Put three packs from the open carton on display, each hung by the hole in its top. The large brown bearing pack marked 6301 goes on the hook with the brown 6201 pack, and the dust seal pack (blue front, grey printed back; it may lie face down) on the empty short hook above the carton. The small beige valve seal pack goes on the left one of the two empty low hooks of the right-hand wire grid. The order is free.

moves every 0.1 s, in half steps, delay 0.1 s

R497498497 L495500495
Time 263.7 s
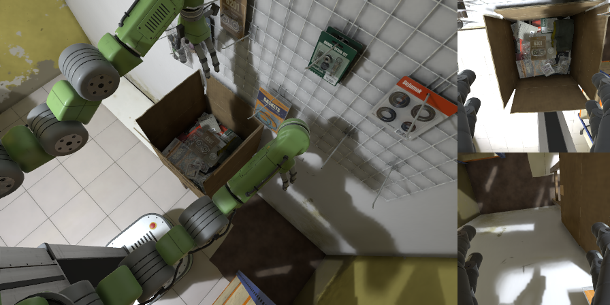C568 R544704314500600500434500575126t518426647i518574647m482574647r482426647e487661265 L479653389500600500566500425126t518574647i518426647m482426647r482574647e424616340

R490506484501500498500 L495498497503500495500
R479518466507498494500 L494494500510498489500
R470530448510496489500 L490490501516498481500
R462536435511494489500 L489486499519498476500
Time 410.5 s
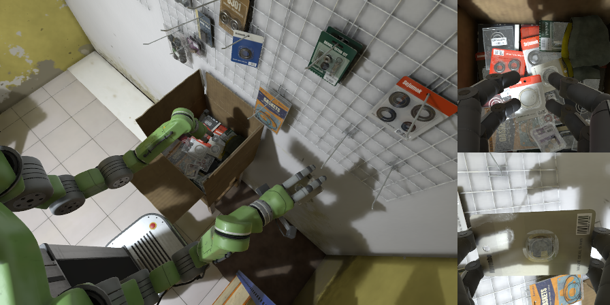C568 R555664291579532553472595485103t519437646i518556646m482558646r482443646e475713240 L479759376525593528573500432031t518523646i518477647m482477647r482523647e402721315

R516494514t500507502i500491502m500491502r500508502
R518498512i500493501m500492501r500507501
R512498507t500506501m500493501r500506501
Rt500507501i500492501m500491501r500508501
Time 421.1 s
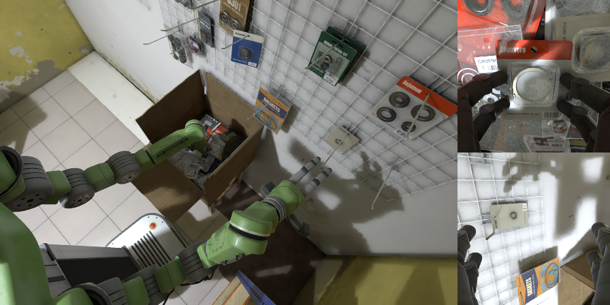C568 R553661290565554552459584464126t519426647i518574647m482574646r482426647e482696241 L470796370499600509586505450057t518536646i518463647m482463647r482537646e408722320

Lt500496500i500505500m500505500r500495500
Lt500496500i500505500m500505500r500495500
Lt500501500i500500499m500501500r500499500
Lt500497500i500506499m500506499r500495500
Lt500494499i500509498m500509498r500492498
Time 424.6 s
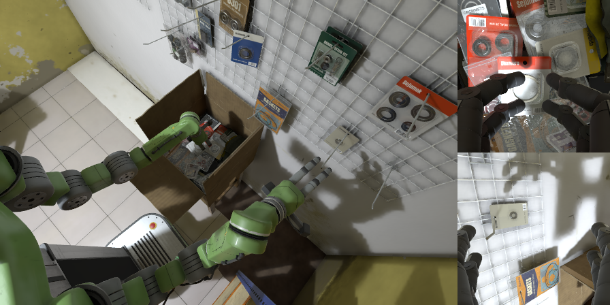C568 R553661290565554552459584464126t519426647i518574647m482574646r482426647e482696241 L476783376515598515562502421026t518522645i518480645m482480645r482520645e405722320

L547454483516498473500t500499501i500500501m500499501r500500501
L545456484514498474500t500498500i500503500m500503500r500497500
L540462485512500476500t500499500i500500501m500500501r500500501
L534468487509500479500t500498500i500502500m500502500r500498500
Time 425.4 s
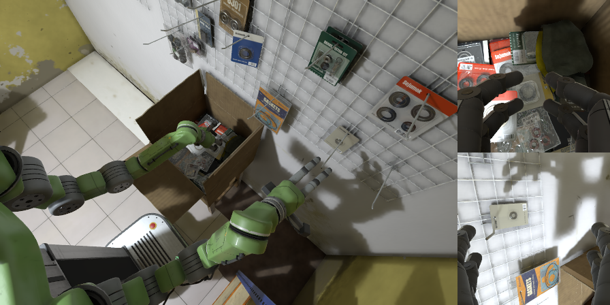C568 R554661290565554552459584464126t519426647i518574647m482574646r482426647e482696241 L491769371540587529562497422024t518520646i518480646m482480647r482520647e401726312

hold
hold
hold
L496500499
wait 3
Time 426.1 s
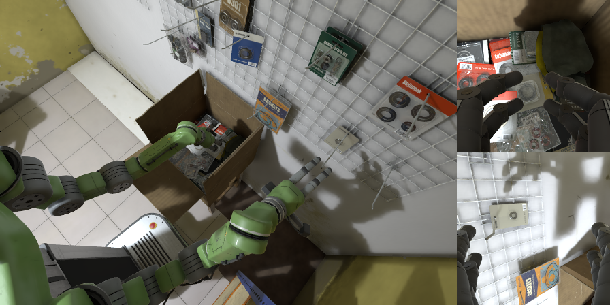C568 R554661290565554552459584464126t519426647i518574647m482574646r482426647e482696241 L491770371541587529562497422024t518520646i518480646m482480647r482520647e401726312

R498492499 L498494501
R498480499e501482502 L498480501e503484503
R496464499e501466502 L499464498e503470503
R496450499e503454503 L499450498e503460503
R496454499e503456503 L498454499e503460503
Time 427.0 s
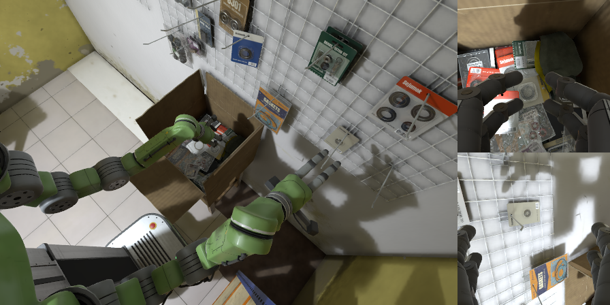C568 R554648290565554552459584464126t519426647i518574647m482574646r482426647e483683242 L491757371541587529562497422024t518520646i518480646m482480647r482520647e401715312

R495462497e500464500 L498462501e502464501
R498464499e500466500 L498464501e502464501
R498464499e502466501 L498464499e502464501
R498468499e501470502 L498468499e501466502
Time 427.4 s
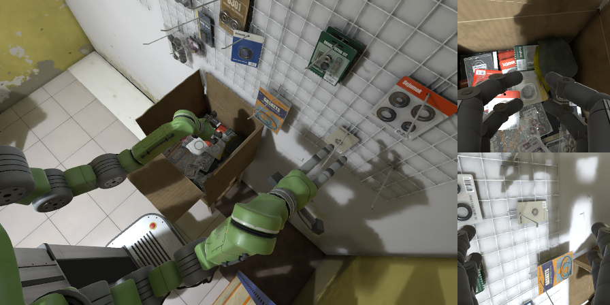C568 R554640290565554552459584464126t519426647i518574647m482574646r482426647e483675241 L491749371541587529562497422024t518520646i518480646m482480647r482520647e401707312

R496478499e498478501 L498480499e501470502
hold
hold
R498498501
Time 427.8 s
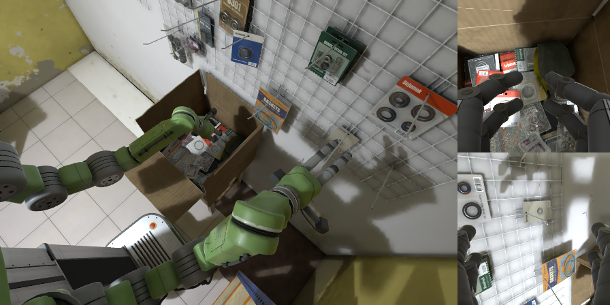C568 R553636289565555552459584464126t519426647i518574647m482574646r482426647e482671241 L491745371541587529562497422024t518520646i518480646m482480647r482520647e401701312

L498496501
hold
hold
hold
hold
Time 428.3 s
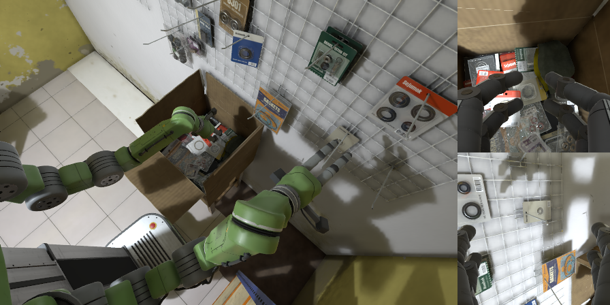C568 R554636290565555552459584464126t519426647i518574647m482574646r482426647e482671241 L491745371541587529562497422024t518520646i518480646m482480647r482520647e401701312

hold
hold
L475498490496500501500t500502500i500499500m500499500r500501500
L448498483490498503500t500507500i500493500m500493500r500507500
L425496474486496504500t500512500i500488500m500488500r500512500
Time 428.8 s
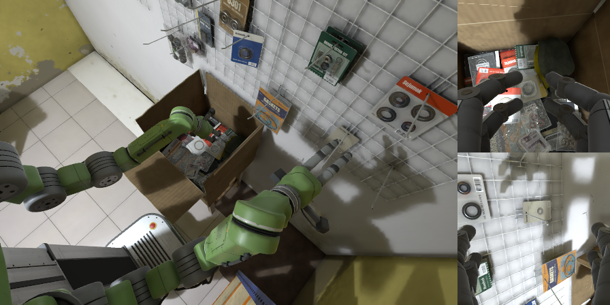C568 R554636290565555552459584464126t519426647i518574647m482574646r482426647e482671241 L488745370540588527563496422026t518521646i518479646m482479647r482521647e399702311

L412496472485494506500t500516500i500484500m500484500r500516500
L403498468483494507500t500517500i500482500m500482500r500518500
L398498465481494507500t500517500i500481500m500481500r500518500
L395498464482492509500t500517500i500481500m500481500r500519500
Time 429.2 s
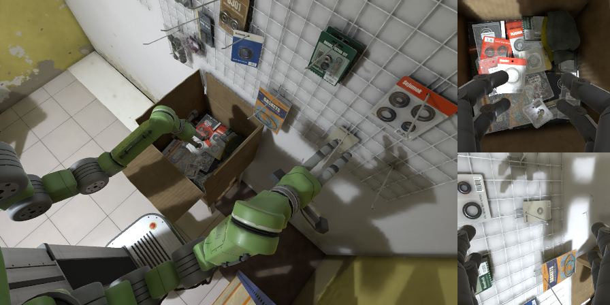C568 R553636290565554552459584464126t519426647i518574647m482574646r482426647e482671241 L466744362536592517566488426070t518543647i518458647m482458647r482542647e385704305

L395498464482492509500t500518500i500482500m500482500r500518500
L397500461484496508500t500517500i500482500m500482500r500518500
L399500456486498508500t500519500i500482500m500482500r500518500
L402500449487498507500t500511500i500486499m500486499r500514499
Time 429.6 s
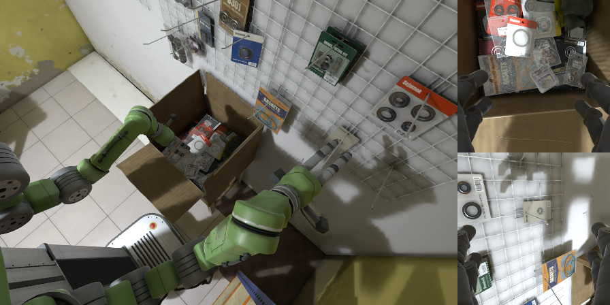C568 R554636290565555552459584464126t519426647i518574647m482574646r482426647e482671241 L447744355531595509570484430110t518563647i518437647m482437647r482563647e375703298

L403500445489500507500t500507499
L498498499500500500500t500503500i500497500
Lm500499500
Lr500501500
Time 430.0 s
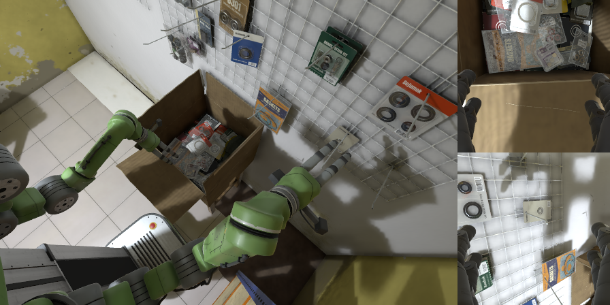C568 R553635289566554553459584464126t519426647i518574647m482574646r482426647e483671242 L439744350530595507570483431126t518574647i518426646m482427646r482573646e367702291

hold
hold
L495498497
hold
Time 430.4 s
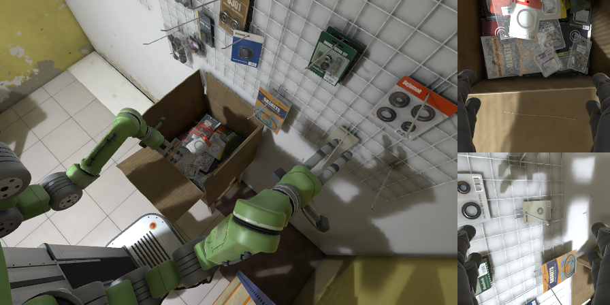C568 R554636290565555552459584464126t519426647i518574647m482574646r482426647e483671242 L440744351529595506570483431126t518575647i518426647m482426646r482574646e369702293

hold
L500500500
hold
hold
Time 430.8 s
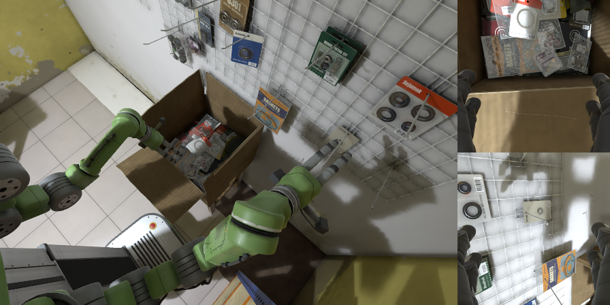C568 R553636290565554552459584464126t519426647i518574647m482574646r482426647e482671242 L440744351529595507570483431126t518575647i518426647m482426646r482574646e369702293

hold
hold
hold
hold
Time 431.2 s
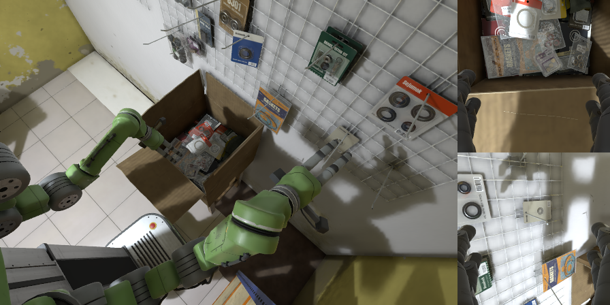C568 R553636290565554552459584464126t519426647i518574647m482574646r482426647e482671242 L440744351529595507570483431126t518575647i518426647m482426646r482574646e369702293

hold
R485516500504506507500 L512492505502500499500
R470534497506514513500 L528482513505500497500
R460546498509522518500 L542474520507498496500
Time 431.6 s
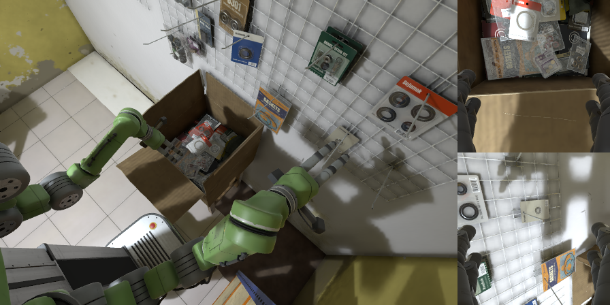C568 R552638290565556551455583467126t519426647i518574647m482574646r482426647e482671242 L442743352530595508570484431126t518575647i518426647m482426646r482574646e369702293

R454554498510524522500 L549470522509498496500
R452558498511526526500 L554464523511498495500
R452562498511526526500 L554458523511498495500
R452562498511526526500 L549450522513498493500
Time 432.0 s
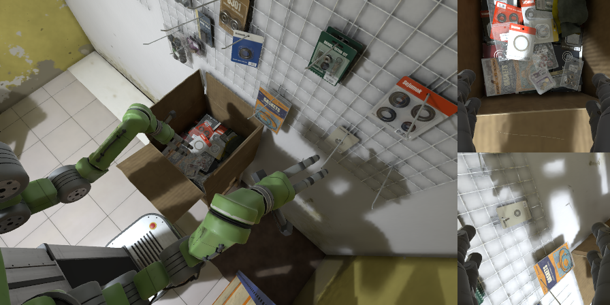C568 R542650289564562544438576483126t519426647i518574647m482574646r482426647e474679242 L453736357532594514571486431126t518575647i518426647m482426646r482574646e376700299

R453562496511526526500 L542442520513498493500
R456562497511526526500 L536438517512498491500
R459566501511526526500 L531434515514498490500
R464568503509526527500 L526432514514500490500
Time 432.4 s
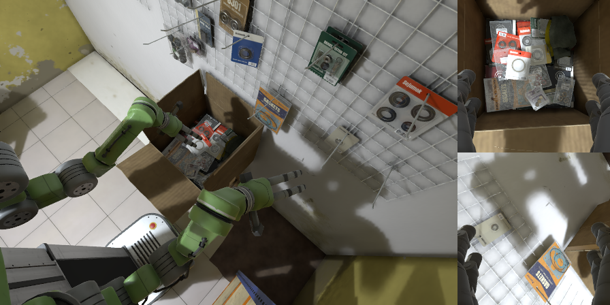C568 R533664289560570538423564503126t519426647i518574647m482574646r482426647e465686241 L462724362537590523571488431126t518575647i518426647m482426646r482574646e382697303

R468568504509526527500 L526434512513500493500
R468568504511526526500 L521444511511498493500
R470568504511526526500 L517456508509498494500
R469568502511526526500e476526488 L509474502
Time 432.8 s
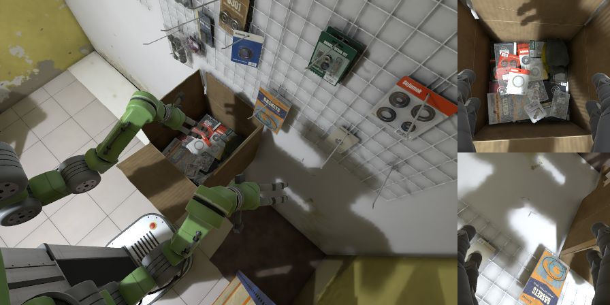C568 R526679290553578533415547524126t519426647i518574647m482574646r482426647e460692240 L468711365542586531571491430126t518575647i518426647m482426646r482574646e386694305

R468568502511526526500e475522482 L500490500e507502502
R466570503511526526500e485508490 Le505506503
R465570501511526524500
R459574492510522522500
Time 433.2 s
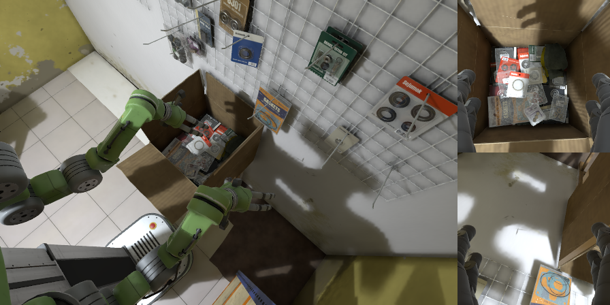C568 R519695290543585530415528544126t519426647i518574647m482574646r482426647e454697237 L468709365542585532571491430126t518575647i518426647m482426646r482574646e387694305

R452578484506520521500 L499500498
R451576480503518520500
R450576476501516518500
R450578474501514518500
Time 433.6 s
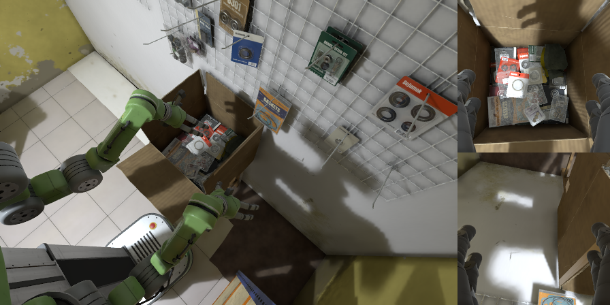C568 R509711287535590528419513558126t519426647i518574647m482574646r482426647e447706231 L468709365542585532571491430126t518575647i518426647m482426646r482574646e387694305

R450578476501514518500
R450578476501514518500
R450578476502512516500
R454578473501508510500
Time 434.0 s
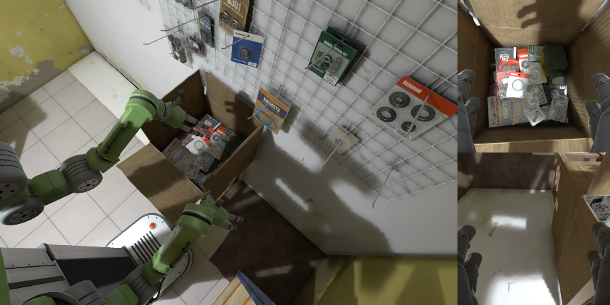C568 R498729282525593525425503566126t519426647i518574647m482574646r482426647e439714223 L468709365542585532571491430126t518575647i518426647m482426646r482574646e387694305

R457578470
R458578468499502502500
R456580468499500502500
R458582468499500502500
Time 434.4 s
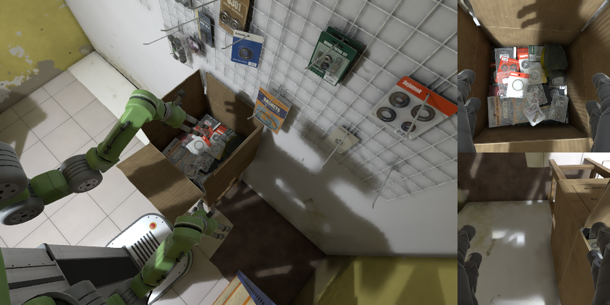C568 R489746276523594524427500568126t519426647i518574647m482574646r482426647e428720212 L468709365542585532571491430126t518575647i518426647m482426646r482574646e387694305

R461582469
R469584475498500501500
R476588481
R484592488
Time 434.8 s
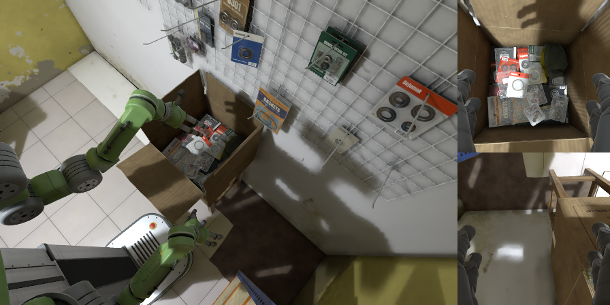C568 R482764270522595523427500568126t519426647i518574647m482574646r482426647e418721201 L468709365542585532571491430126t518575647i518426647m482426646r482574646e387694305

R486590493502500501500
R474570511511498510500
R459544525517496516500
R459504523517496516500
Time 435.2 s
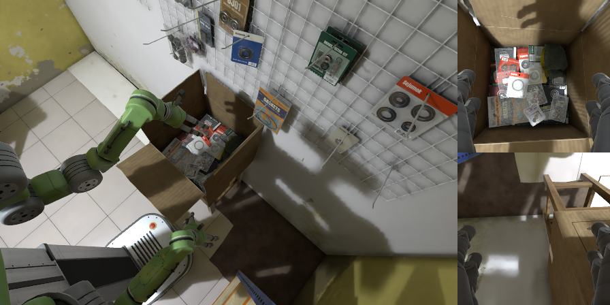C568 R477781271517595527426494567126t519426647i518574647m482574646r482426647e414721197 L468709365542585532571491430126t518575647i518426647m482426646r482574646e388694305

R464470514514496513500
R474446503
R481438492
R492436494
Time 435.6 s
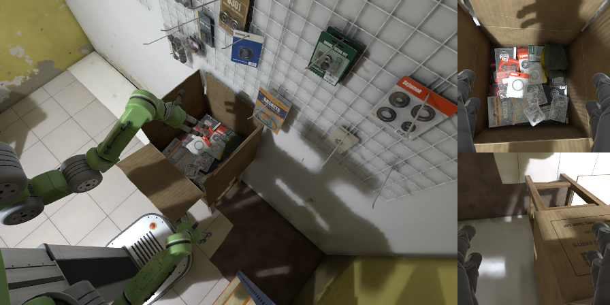C568 R470774273510593535426483565126t519426647i518574647m482574647r482426647e412720195 L468709365542585532571491430126t518575647i518426647m482426646r482574646e387694305

R497436497
R502436501
R506436507
R510438514
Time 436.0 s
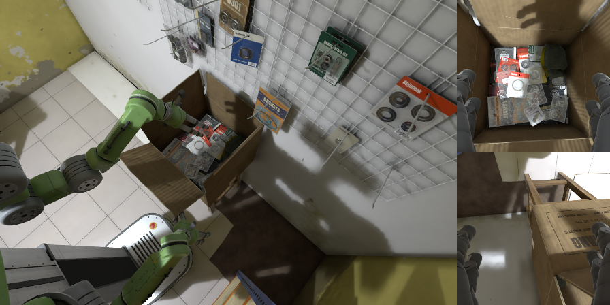C568 R470761273509593535426483565126t519426647i518574647m482574647r482426647e413720195 L468709365542585532571491430126t518575647i518426647m482426646r482574646e388694305

R515440517
R518444520
R523446525
R527450530
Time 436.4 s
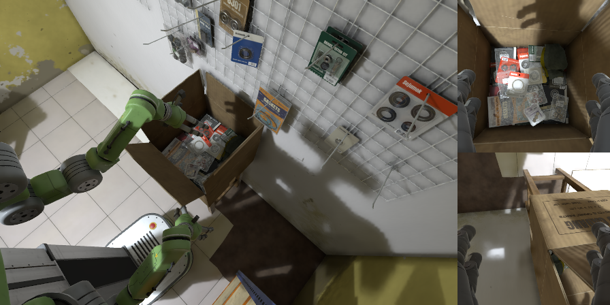C568 R474748277509593535426483565126t519426647i518574647m482574647r482426647e419720202 L468709365542585532571491430126t518575647i518426647m482426646r482574646e388694305

R530456534m500501500
R532464535
R531470533
R524478527
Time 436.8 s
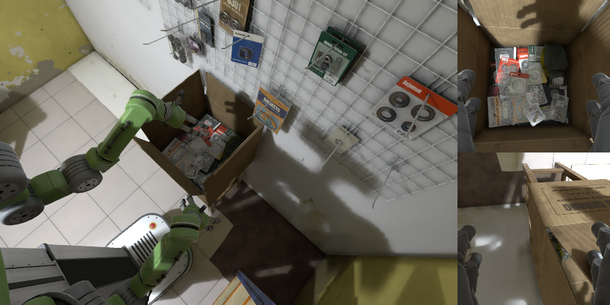C568 R480740284509593535426483565126t519426647i518574647m482575647r482426647e428720212 L468709365542585532571491430126t518575647i518426647m482426646r482574646e387694305

R515484517
R506488498499502498500
R496490478497502495500
R488488462494502493500
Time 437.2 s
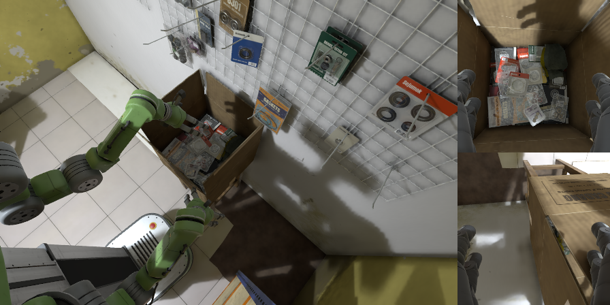C568 R483737287510594534426484566126t519426647i518574647m482575647r482426647e433719217 L468709365542585532571491430126t518575647i518426647m482426646r482574646e387694305

R486486454492502492500m500499500
R486484454491502490500
R488488462494502491500
R492494477
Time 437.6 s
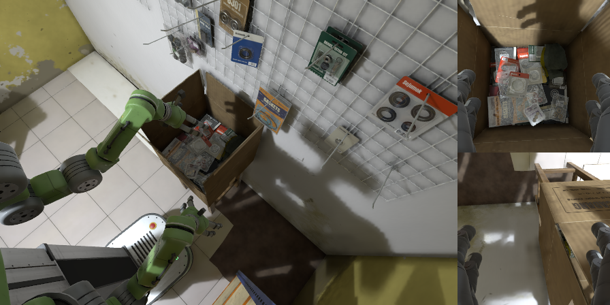C568 R481734277517594529426493567126t519426647i518574647m482573647r482426647e428717212 L468709365542585532571491430126t518575647i518426647m482426646r482574646e387694305

R498498492498500499500
R499498498
hold
R498500499
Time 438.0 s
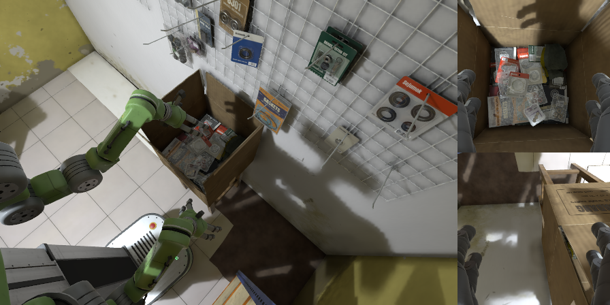C568 R481733276518595527426495568126t519426647i518574647m482573647r482426647e427717211 L468709365542585532571491430126t518575647i518426647m482426646r482574646e388694305

hold
hold
hold
hold
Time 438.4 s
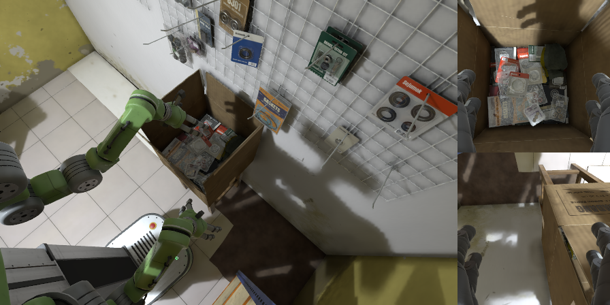C568 R481734275518595527426495567126t519426647i518574647m482573647r482426647e427717210 L468709365542585532571491430126t518575647i518426647m482426646r482574646e387694305

hold
hold
hold
hold
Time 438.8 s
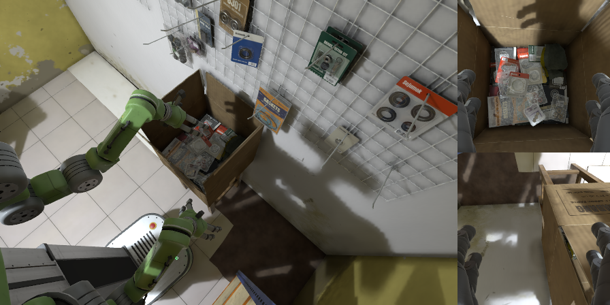C568 R481734276518595527426495568126t519426647i518574647m482573647r482426647e427717211 L468709365542585532571491430126t518575647i518426647m482426646r482574646e387694305

hold
hold
hold
hold
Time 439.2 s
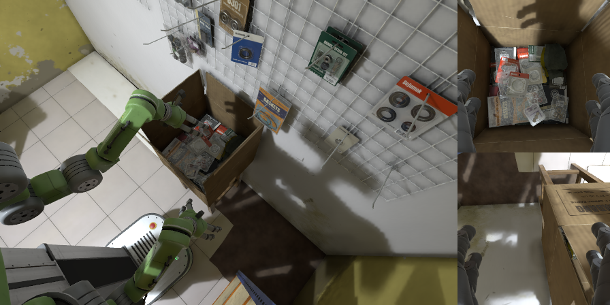C568 R481734276518595527426495568126t519426647i518574647m482573647r482426647e427717210 L468709365542585532571491430126t518575647i518426647m482426646r482574646e387694305

done
